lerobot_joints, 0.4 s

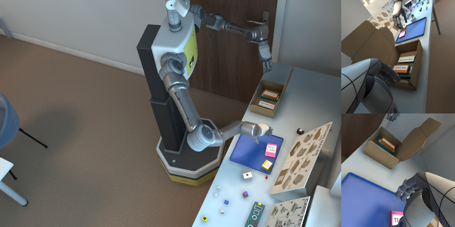R joints 51 64 -91 108 45 -20 13, 565 -234 875, 9 -5 -99, 46 89 0, 64, tips 12 11 134, 25 91 135, 6 91 136, -12 91 131. L joints 5 46 -15 119 64 -71 -28, 498 297 917, 0 0 -100, -49 87 0, 75, tips 11 -5 134, 25 -96 136, 7 -97 135, -11 -97 131. Torso joints 863. Base. Camera 620 -1324 2587, -29 54 -79, 94 29 -15
{"right_j1.pos": 50.6, "right_j2.pos": 64.1, "right_j3.pos": -90.7, "right_j4.pos": 108.4, "right_j5.pos": 44.7, "right_j6.pos": -20.1, "right_j7.pos": 13.4, "right_grip.pos": 62, "right_thumb_x.pos": 12.1, "right_thumb_y.pos": 10.7, "right_thumb_z.pos": 133.6, "right_index_x.pos": 25.2, "right_index_y.pos": 91.1, "right_index_z.pos": 135.4, "right_middle_x.pos": 6.4, "right_middle_y.pos": 91.5, "right_middle_z.pos": 135.6, "right_ring_x.pos": -11.7, "right_ring_y.pos": 91.1, "right_ring_z.pos": 131.2, "left_j1.pos": 5.0, "left_j2.pos": 46.0, "left_j3.pos": -15.4, "left_j4.pos": 118.8, "left_j5.pos": 64.2, "left_j6.pos": -70.8, "left_j7.pos": -28.3, "left_grip.pos": 73, "left_thumb_x.pos": 11.1, "left_thumb_y.pos": -5.2, "left_thumb_z.pos": 134.2, "left_index_x.pos": 25.3, "left_index_y.pos": -96.4, "left_index_z.pos": 135.6, "left_middle_x.pos": 6.8, "left_middle_y.pos": -96.9, "left_middle_z.pos": 135.4, "left_ring_x.pos": -11.5, "left_ring_y.pos": -97.0, "left_ring_z.pos": 131.0, "t1.pos": 863.3, "forward.pos": 0.0, "left.pos": 0.0, "turn_left.pos": 0.0}

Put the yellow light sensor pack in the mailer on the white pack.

{"right_j1.pos": 64.1, "right_j2.pos": 65.7, "right_j3.pos": -109.8, "right_j4.pos": 97.7, "right_j5.pos": 67.6, "right_j6.pos": -3.9, "right_j7.pos": -0.3, "right_grip.pos": 62, "right_thumb_x.pos": 12.4, "right_thumb_y.pos": 11.0, "right_thumb_z.pos": 133.6, "right_index_x.pos": 25.3, "right_index_y.pos": 91.2, "right_index_z.pos": 135.4, "right_middle_x.pos": 6.4, "right_middle_y.pos": 91.3, "right_middle_z.pos": 134.8, "right_ring_x.pos": -11.7, "right_ring_y.pos": 91.1, "right_ring_z.pos": 131.1, "left_j1.pos": 5.1, "left_j2.pos": 46.0, "left_j3.pos": -15.4, "left_j4.pos": 118.8, "left_j5.pos": 64.2, "left_j6.pos": -70.8, "left_j7.pos": -28.3, "left_grip.pos": 73, "left_thumb_x.pos": 11.3, "left_thumb_y.pos": -5.8, "left_thumb_z.pos": 134.2, "left_index_x.pos": 25.3, "left_index_y.pos": -96.1, "left_index_z.pos": 135.6, "left_middle_x.pos": 6.8, "left_middle_y.pos": -96.5, "left_middle_z.pos": 135.4, "left_ring_x.pos": -11.5, "left_ring_y.pos": -96.9, "left_ring_z.pos": 131.0, "t1.pos": 863.3, "forward.pos": 0.0, "left.pos": -0.1, "turn_left.pos": 0.0}
